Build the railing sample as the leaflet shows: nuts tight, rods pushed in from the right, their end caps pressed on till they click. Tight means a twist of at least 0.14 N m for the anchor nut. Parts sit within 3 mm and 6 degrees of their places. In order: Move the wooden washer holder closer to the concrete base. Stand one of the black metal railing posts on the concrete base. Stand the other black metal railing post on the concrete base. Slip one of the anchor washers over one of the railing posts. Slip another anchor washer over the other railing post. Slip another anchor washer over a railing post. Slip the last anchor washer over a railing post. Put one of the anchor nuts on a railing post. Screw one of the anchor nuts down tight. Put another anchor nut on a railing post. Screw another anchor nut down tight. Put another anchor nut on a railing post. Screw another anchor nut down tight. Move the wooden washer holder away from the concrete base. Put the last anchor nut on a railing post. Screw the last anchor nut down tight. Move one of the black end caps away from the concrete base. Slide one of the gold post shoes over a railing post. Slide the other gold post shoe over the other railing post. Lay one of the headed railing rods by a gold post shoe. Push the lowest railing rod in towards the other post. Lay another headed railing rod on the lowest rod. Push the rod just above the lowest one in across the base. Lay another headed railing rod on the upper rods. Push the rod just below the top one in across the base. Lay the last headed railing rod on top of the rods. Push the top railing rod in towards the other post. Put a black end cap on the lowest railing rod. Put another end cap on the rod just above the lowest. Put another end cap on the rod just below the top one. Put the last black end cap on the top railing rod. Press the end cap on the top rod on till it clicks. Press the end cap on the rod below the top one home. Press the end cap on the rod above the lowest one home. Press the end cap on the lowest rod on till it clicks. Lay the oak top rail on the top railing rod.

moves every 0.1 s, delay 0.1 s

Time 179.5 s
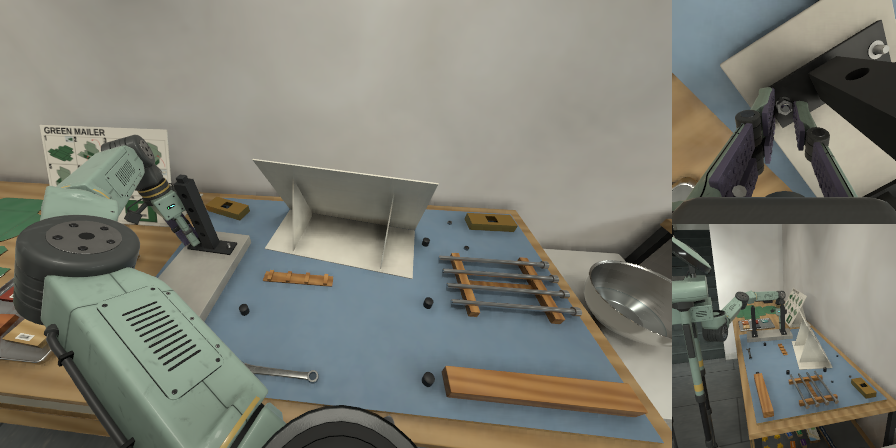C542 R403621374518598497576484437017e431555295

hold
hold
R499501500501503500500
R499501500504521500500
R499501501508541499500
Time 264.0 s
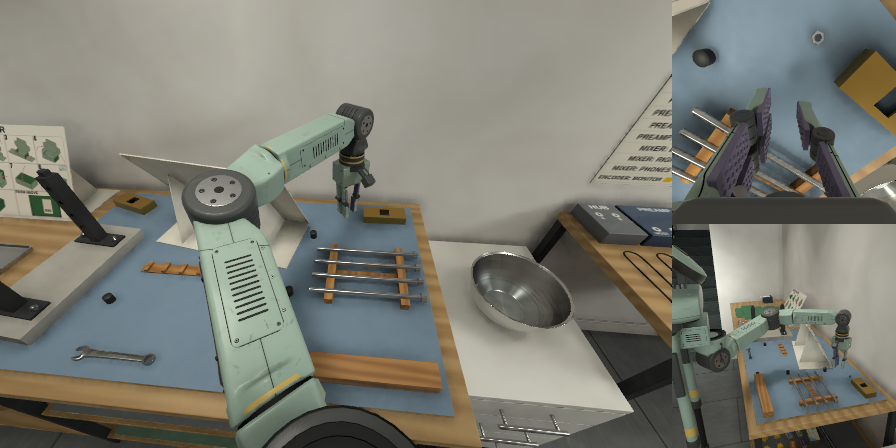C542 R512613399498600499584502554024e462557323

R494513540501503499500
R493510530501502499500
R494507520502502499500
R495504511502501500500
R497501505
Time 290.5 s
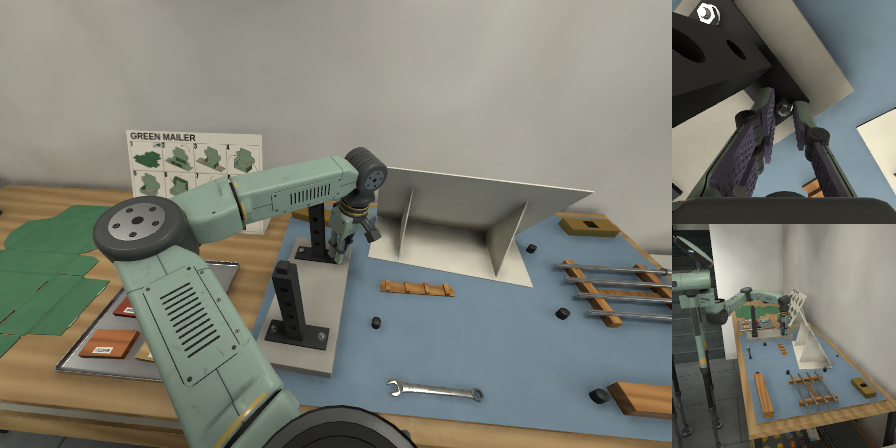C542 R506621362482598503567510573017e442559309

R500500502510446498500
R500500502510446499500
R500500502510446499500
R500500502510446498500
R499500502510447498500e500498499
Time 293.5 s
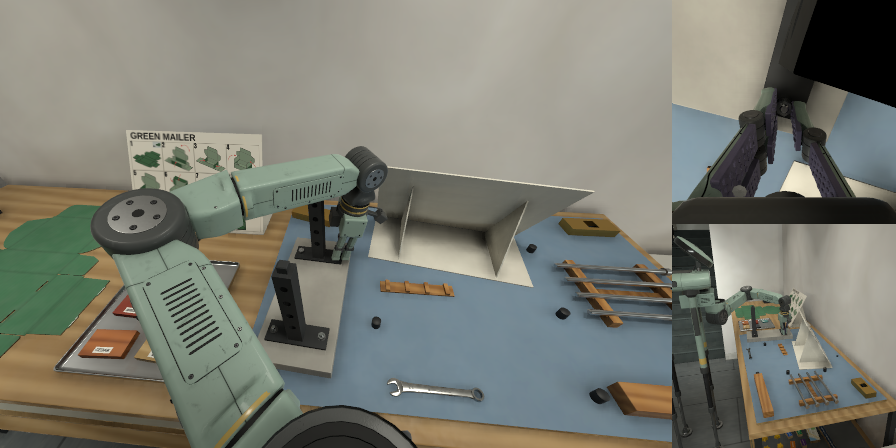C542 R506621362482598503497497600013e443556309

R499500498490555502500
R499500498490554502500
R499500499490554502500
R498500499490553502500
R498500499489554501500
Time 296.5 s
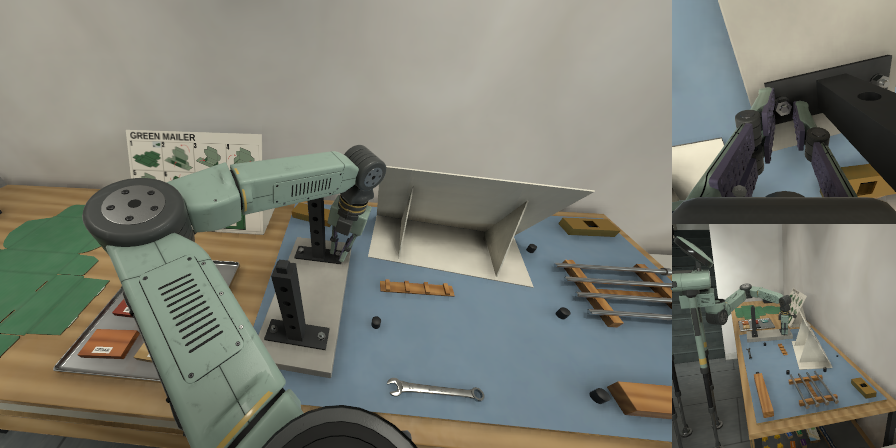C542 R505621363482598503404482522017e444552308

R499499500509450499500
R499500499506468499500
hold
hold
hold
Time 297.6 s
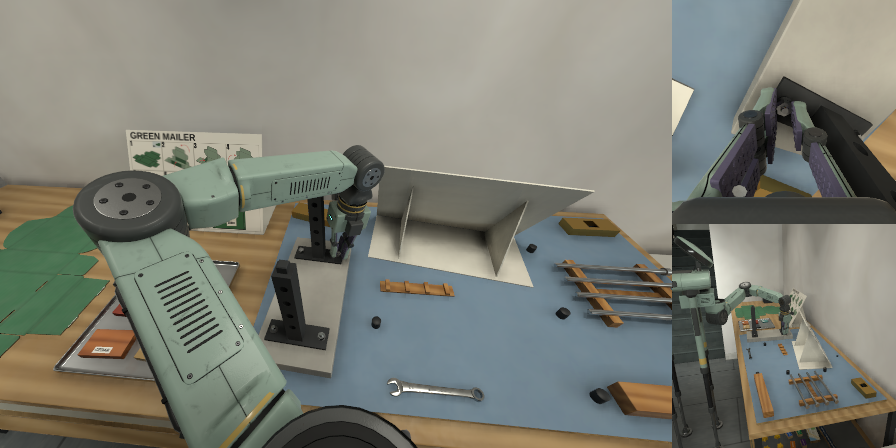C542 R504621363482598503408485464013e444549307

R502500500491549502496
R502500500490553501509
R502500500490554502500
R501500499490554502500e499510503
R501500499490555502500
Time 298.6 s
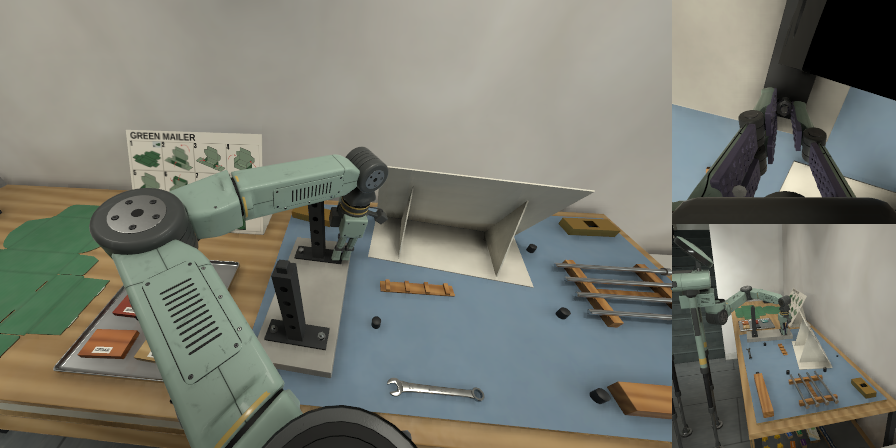C542 R506621362482598504498496600013e443556308

R499500498489555501500
R499500499490555501500
R498500499490554502500
R498500499490554502500
R498500499490554502500
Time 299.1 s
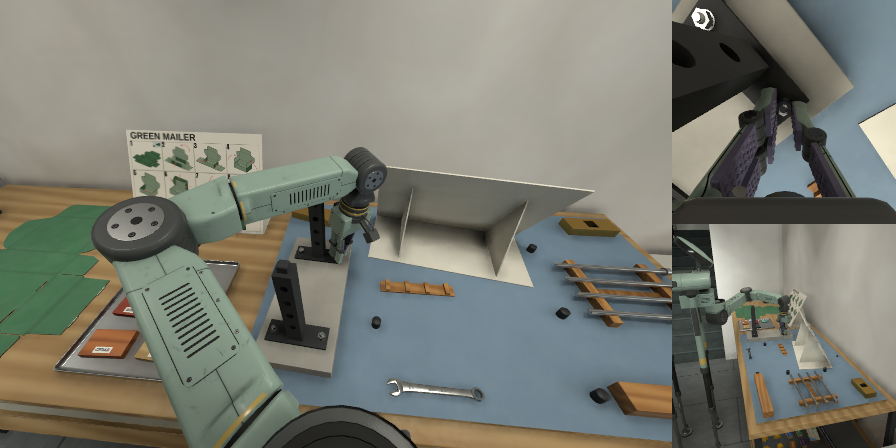C542 R505621362482598503584514553013e442559308

R498500500490553502500
R498500500490555502500e499508501
R498500500490553502500
R498500501492542502500
R499501500496520501500
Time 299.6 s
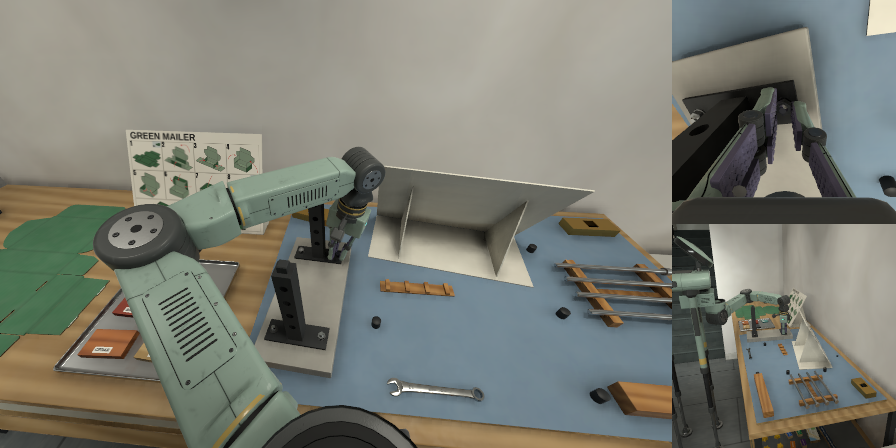C542 R504621361482598503586517453013e441562308

R500501500501493500510
R501501499506467499504
R502501500509450499500
R502501500510445498500
R502501501510446498500
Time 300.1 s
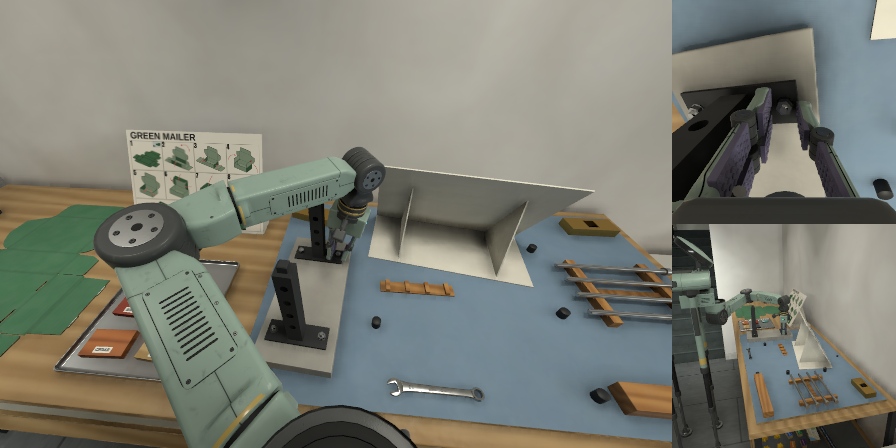C542 R505621361482598503596518478023e441561309

R501500501510447499500
R501500501510447499500e501499501
R502501501510446498500
R502501501510446498500
R501500502510446499500
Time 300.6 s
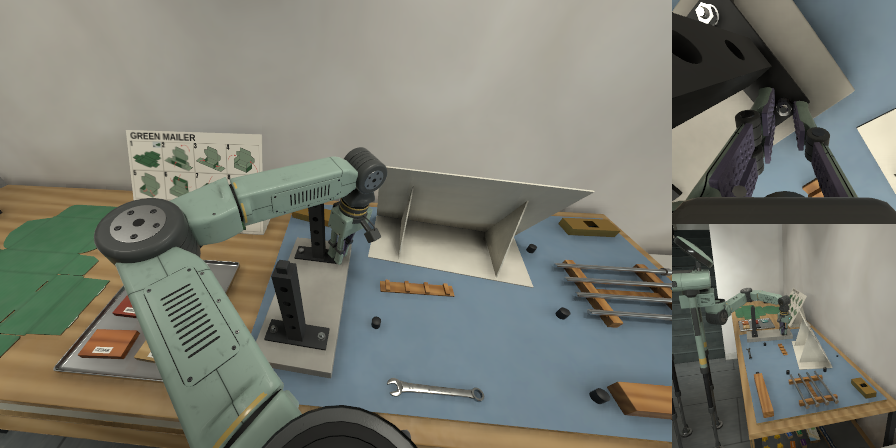C542 R506621362482598503568510573017e442560309

R500500502510445499500
R500500502510445498500
R500500502510446498500
R499500502510447499500
R499500502510446499500
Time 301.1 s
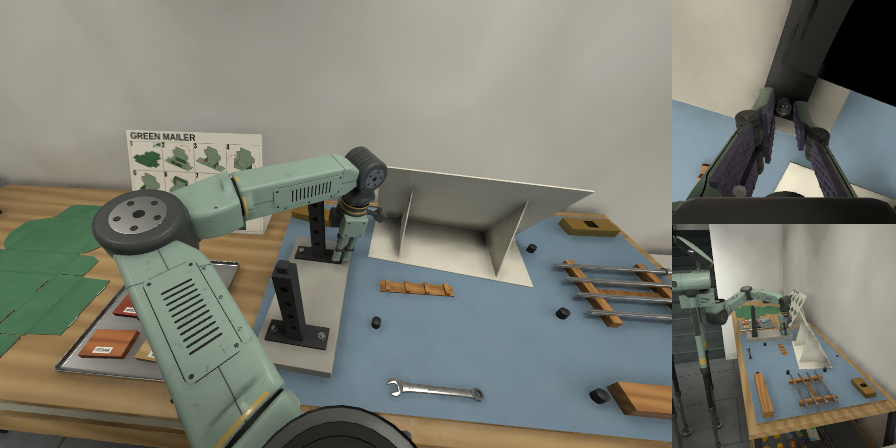C542 R506621363482598503472492596017e443556309

R499500502510446498500
R499500501511445498500
R498500500511445499500
R498500500510446499500
R498500501510446498500e500495498
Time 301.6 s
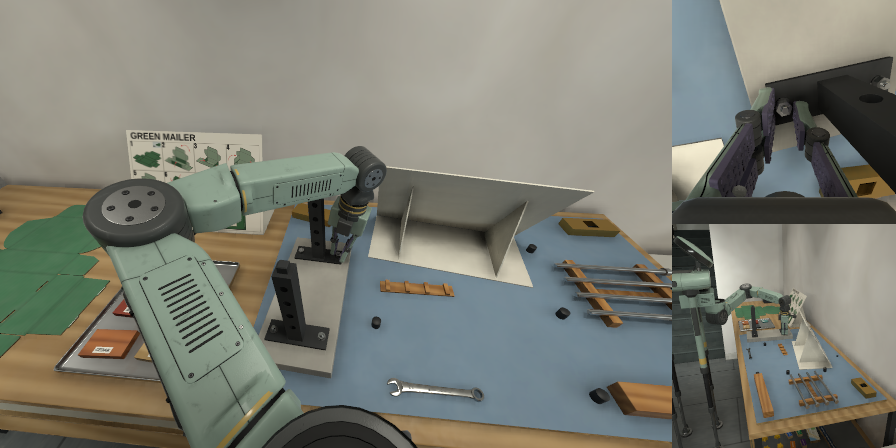C542 R505621363482598503404481522017e444551308

R498500500507459498500
R499500500503480499500
hold
hold
R500500500500500500495
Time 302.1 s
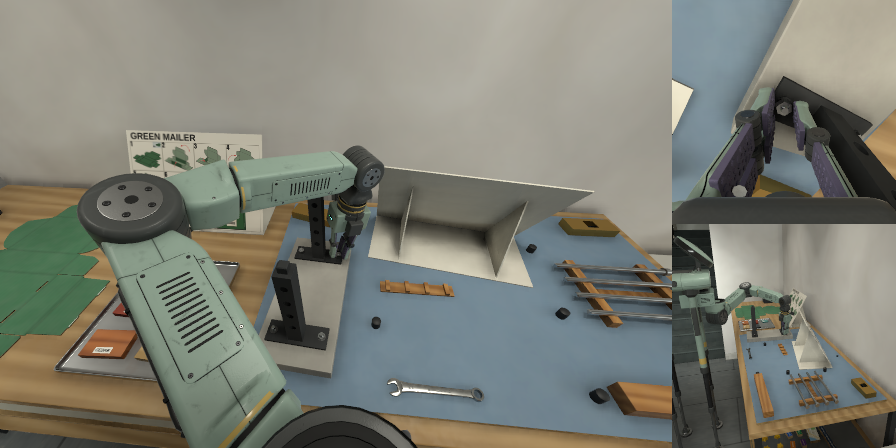C542 R504621363482598503408484464017e444550307

hold
hold
hold
R500500500498513501497
R501500500494535501500
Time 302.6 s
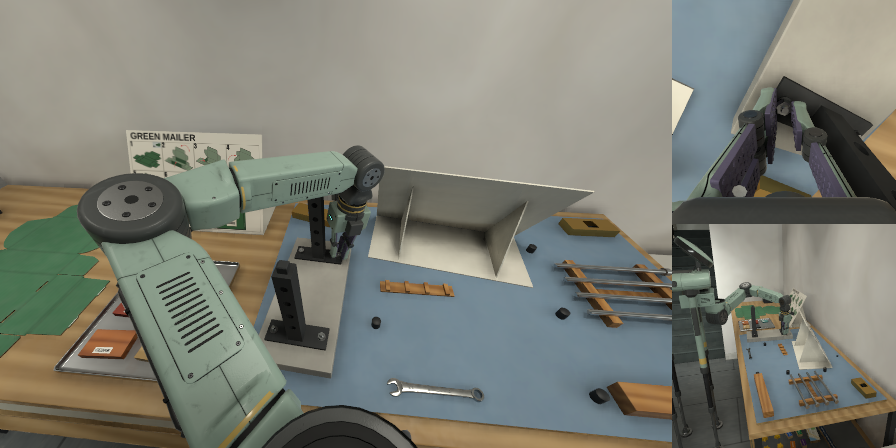C542 R504621363482598503408484463013e444550307

R501500500491549501496
R502500500490554502508
R502500499490554502500
R501501499490554502500
R501500499490553502500
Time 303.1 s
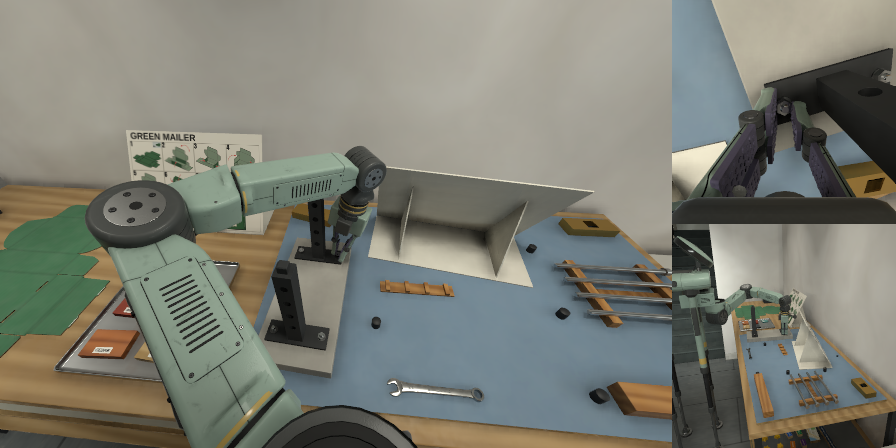C542 R505621363482598503414483548013e444553308

R501500498490554502500
R500500498490555501500
R500500498490554501500
R500500498490554502500
R499501498490554502500e498510501
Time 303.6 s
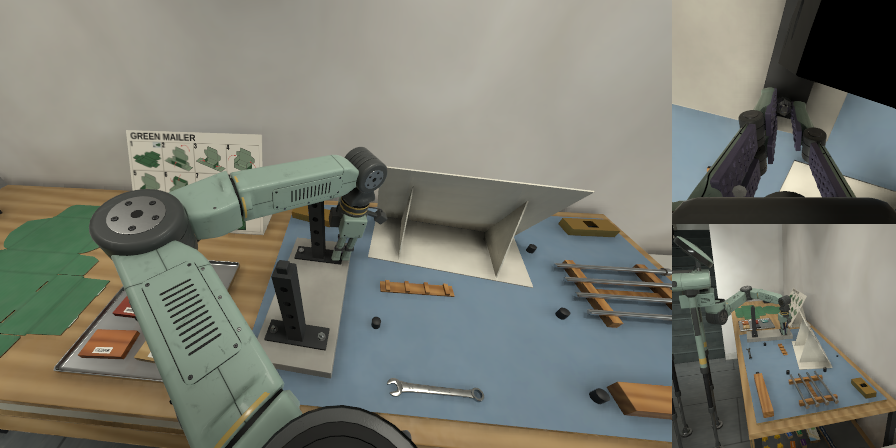C542 R506621362482598503498496600013e443556308

R499501499490554502500
R499500499490554502500
R498500499490554502500
R498500499490554502500
R498500499490554502500
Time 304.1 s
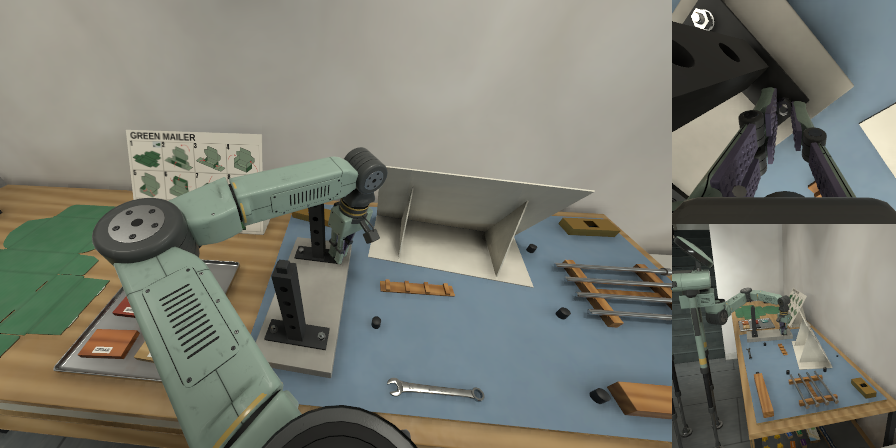C542 R505621361482598503584513552013e441560308

R498500500490553502500
R498500500489555502500
R498500500489555502500
R498500500492542502500
R499501500497520501500
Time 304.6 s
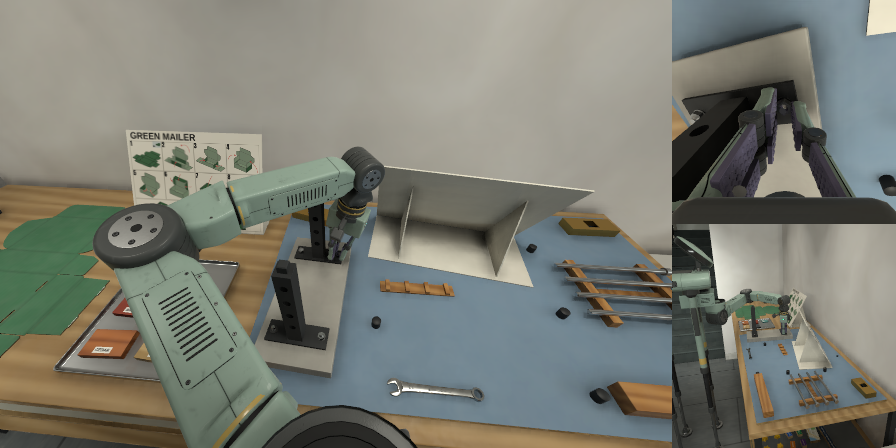C542 R504621361482598503586517452013e441562308

hold
hold
R500501500504477500510
R501501499508454499504
R502501500510446498500e501500501
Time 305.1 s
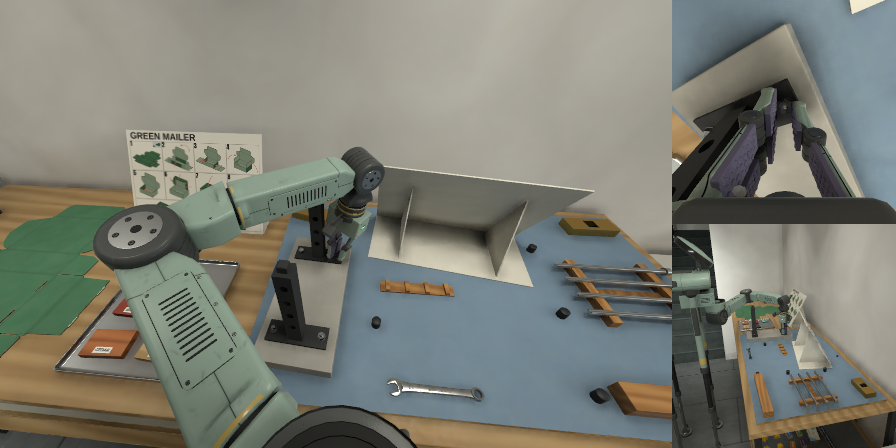C542 R504621361482598503579516441013e441562308

R502501500510445498500
R502500500510446498500
R502500501510446499500
R502501501510446499500
R501500502510445498500
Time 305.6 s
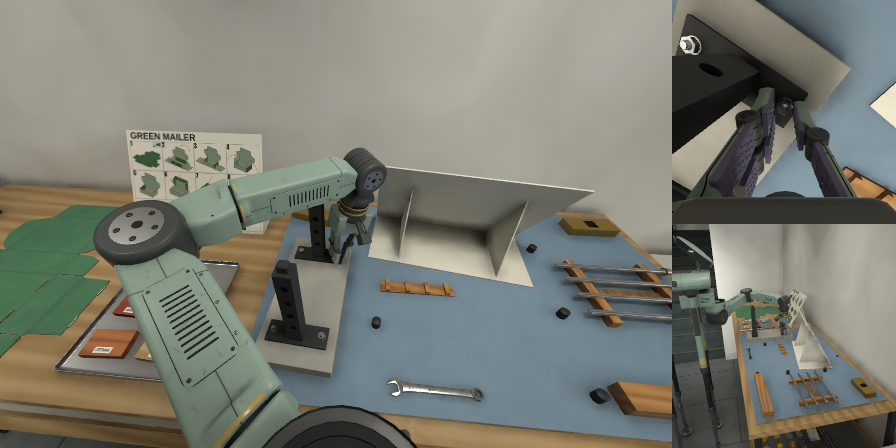C542 R505621361482598503587515548017e442560309

R501500502510446498500
R501500502510445498500
R500500502510447498500
R500500502510446498500
R500500502510446498500e501497500
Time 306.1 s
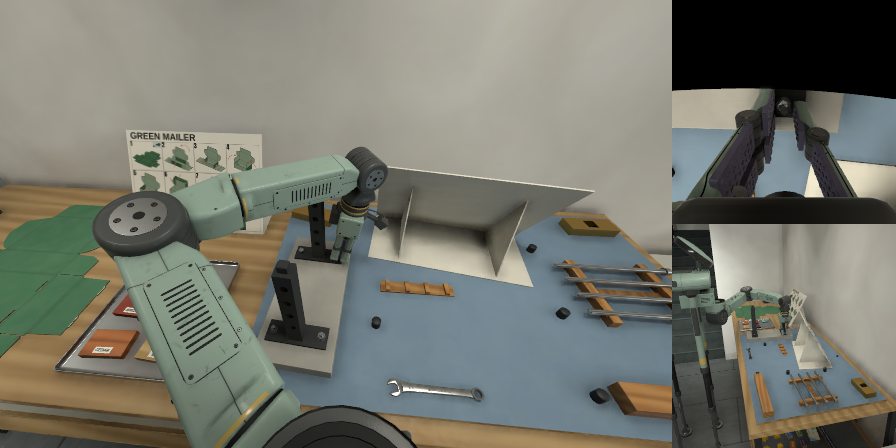C542 R506621362482598503503498600017e443557309

R499500502510446499500
R498500501510445499500
R498500501510446498500
R498500501510446498500
R498500501510446499500
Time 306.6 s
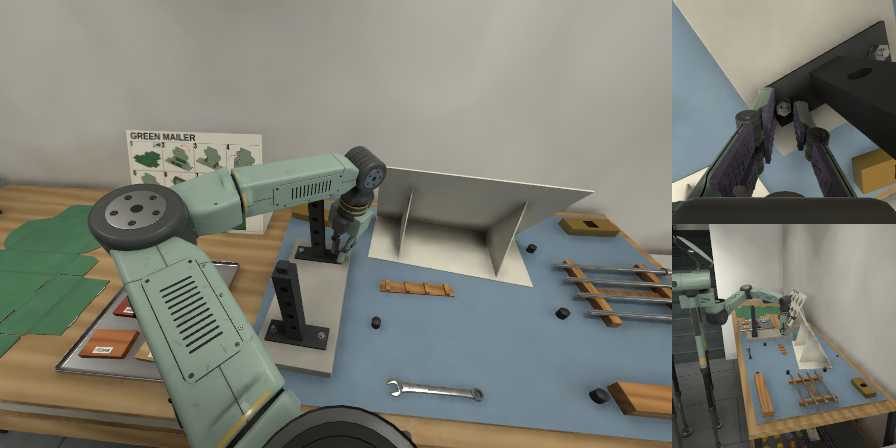C542 R505621363482598503422484560017e443554308

R498500501510446499500
R499500500510449498500
R499500500506468499500
hold
R500500500
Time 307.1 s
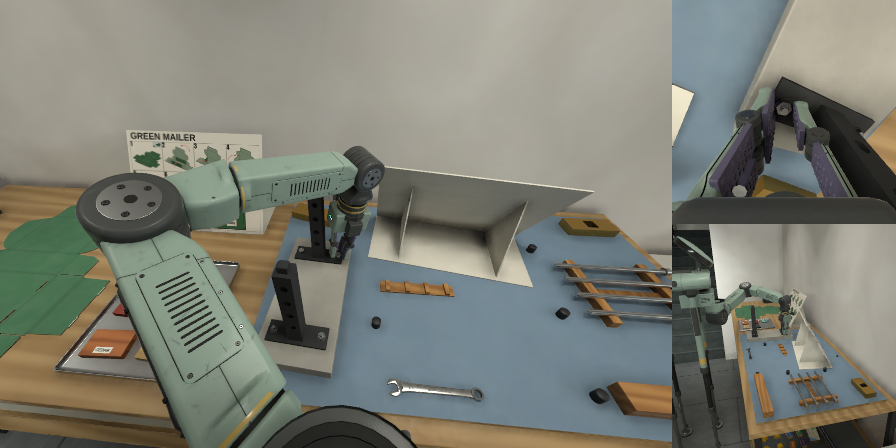C542 R504621363482598503408484465017e444549307

R500500500500500500495
hold
hold
hold
R500500500499504500500
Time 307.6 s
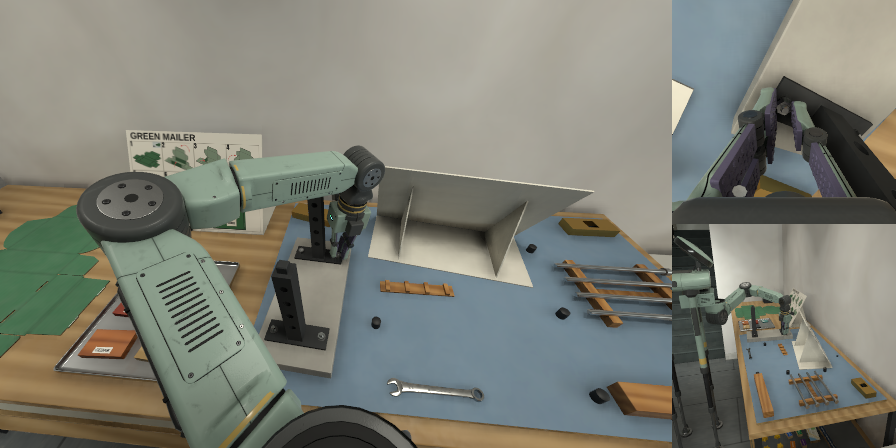C542 R504621363482598503408484464013e444549307

R500500500496523501500
R501500500492543501500
R501500500490553502500
R502501500490553502500e498511503
R501501499490554502500
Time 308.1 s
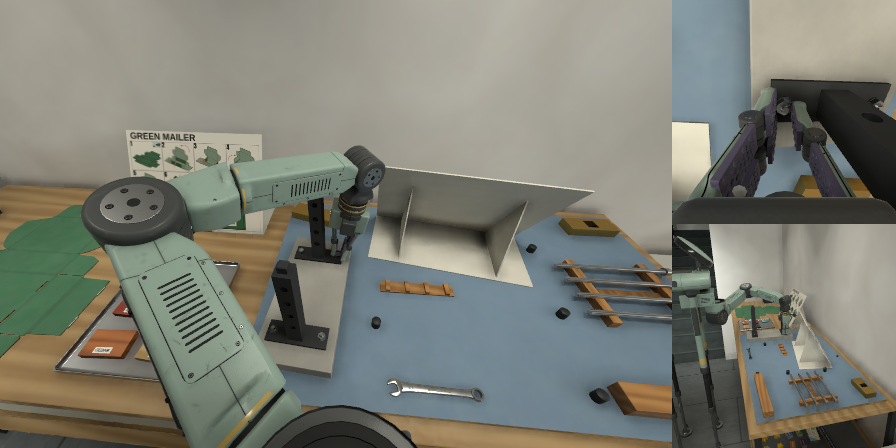C542 R505621363482598503403482518013e444551308

R501501499490555501500
R501500499490554501500
R501500498490555502500
R500500498490554502500
R500500498490554502500
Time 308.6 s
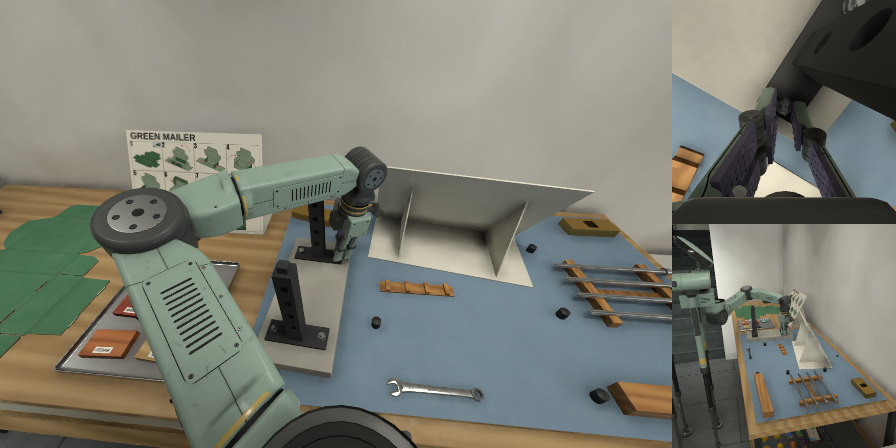C542 R506621363482598503468491594013e443556309

R499500498490554502500
R499500498490554502500
R499500498489555502500
R499500499489555502500
R498501499489555501500
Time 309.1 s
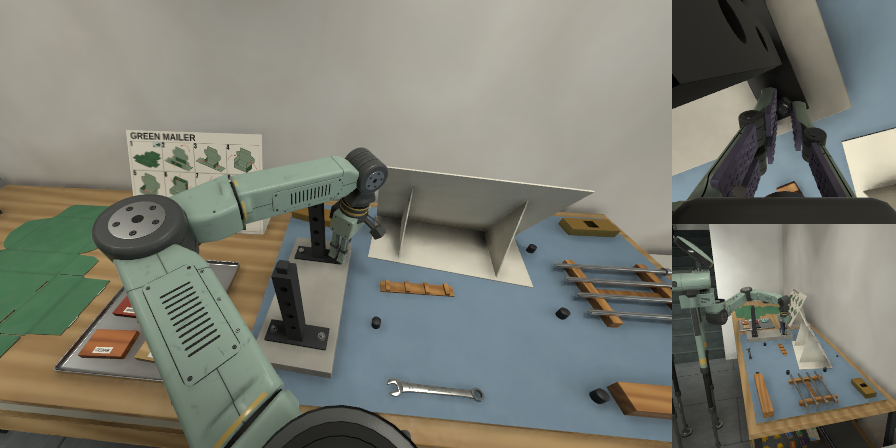C542 R506621362482598503555507583013e442558309

R498500499490553501500e498508500
R498500499490554502500
R498500500490554502500
R498500500490554502500
R498500500491551502500
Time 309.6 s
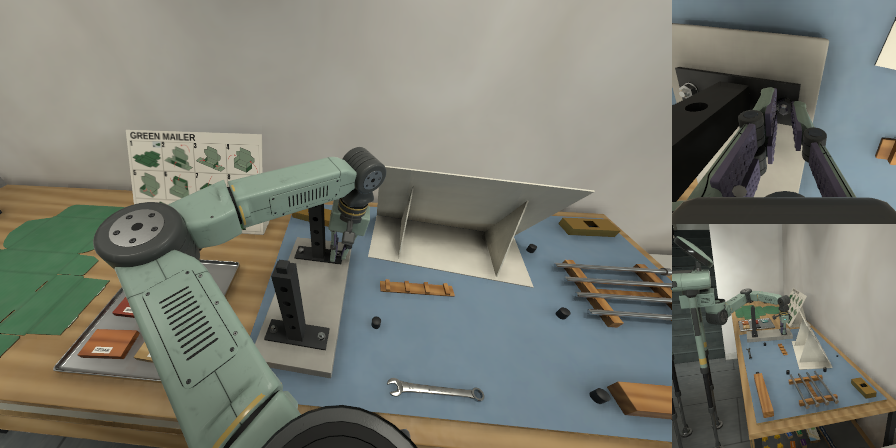C542 R505621361482598503597518482013e441561308

R499500500494531501500
R499501500498508500504
R500501500503480500500
R501500500508459499500
R503501500509450499500
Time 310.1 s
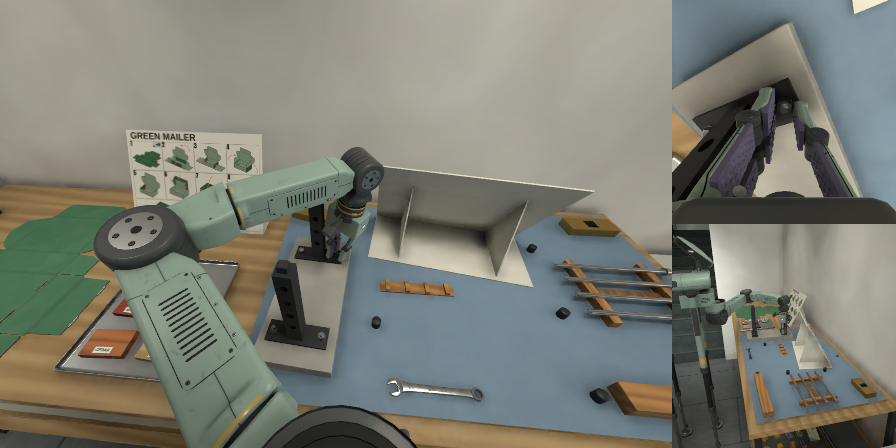C542 R504621361482598503584517448017e441562308

R502501500509449498500e501500501
R502500500510449498500
R501500500510448499500
R501500501509449499500
R502500502509449498500
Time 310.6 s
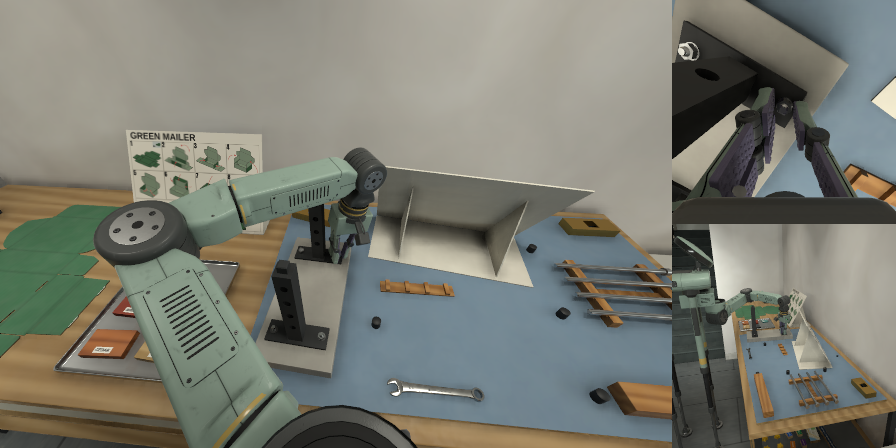C542 R505621361482598503589515542017e442560309

R501500502510449498500
R501500501510449499500
R501500501509450499500
R500500502509450498500
R500500502510450498500e500498499
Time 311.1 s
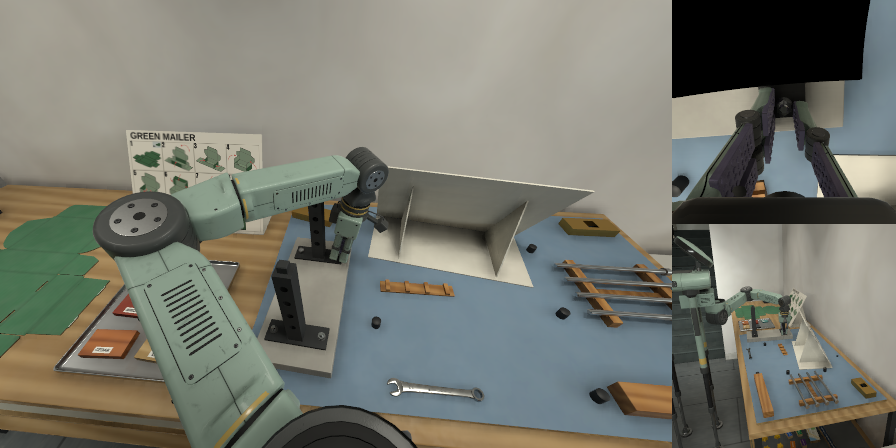C542 R506621362481598503515500599017e443557309

R500500502510449498500
R500500502509450498500
R499500501508453499500
R499500501505470500500
R499500501502489500500
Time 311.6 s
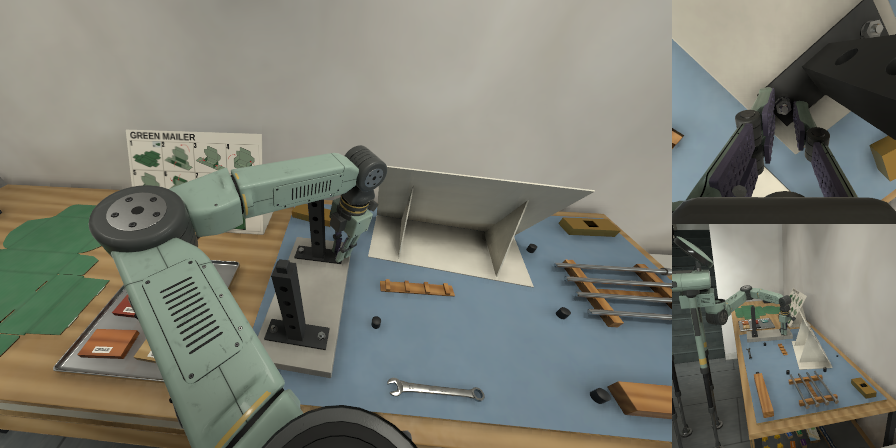C542 R505621363482598503430485570017e444554309

R500500500
hold
hold
hold
R500500501501499500500
R501500501501498500483
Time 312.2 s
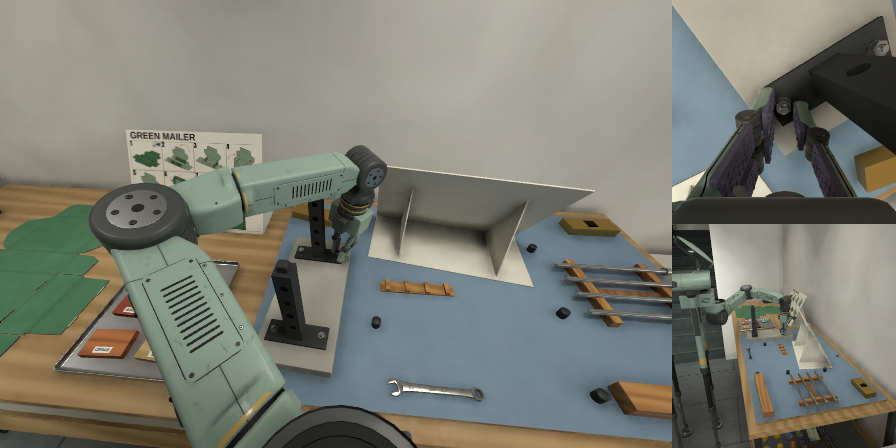C542 R505621363482598503424484562017e444554309

R501500501500498500500
hold
hold
hold
hold
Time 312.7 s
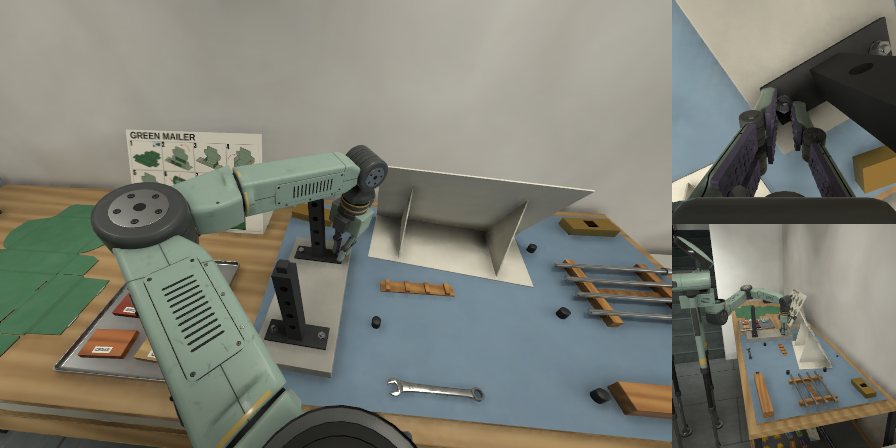C542 R506621364482598503422484561012e444554309

hold
hold
R500500500500503500500
R500500500498515500500
R501500499495527501500
